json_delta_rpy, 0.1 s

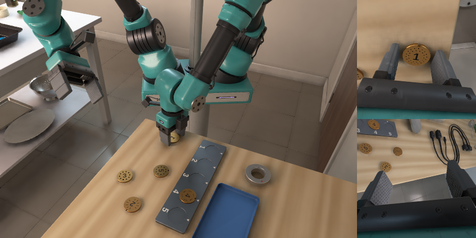R 563 -346 249, 77 41 -49, 64 -49 60, 94. L 469 -122 14, 1 -1 -100, -68 73 -1, 56. Camera 1143 -145 637, -77 5 -63, 6 100 0

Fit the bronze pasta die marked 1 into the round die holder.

{"left": {"grip": 0.36}}
